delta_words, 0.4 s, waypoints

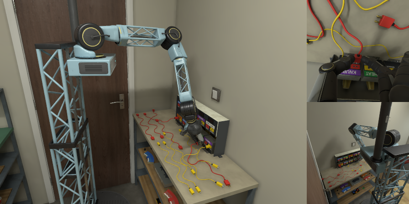R 306 669 1091, 34 93 17, -45 0 89, 15, tips 0 -20 175, 30 126 156, 0 18 177, -30 118 163. Base. Camera 737, 1 34 94, 100 -2 0

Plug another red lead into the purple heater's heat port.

R right 21 away 8 tipaway 0 close 15t500525489i500500500m500465482r500505495 B500500500
